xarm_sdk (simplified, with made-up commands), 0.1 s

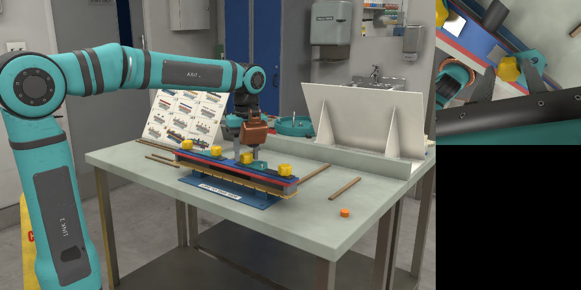R 511 -216 114, 0 1 -100, 61 -79 -1, 44. Base. Camera -461 -635 477, 85 44 -30, 46 -89 -3
arm.set_servo_cartesian([510.6, -216.3, 113.6, -179.5, 0.0, 37.7])
arm.set_gripper_position(339)
base.move(0.0, 0.0, 0.0)

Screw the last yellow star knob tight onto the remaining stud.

arm.set_servo_cartesian([510.3, -216.3, 113.5, -180.0, 0.1, 74.5])
base.move(-0.1, -0.1, 0.0)
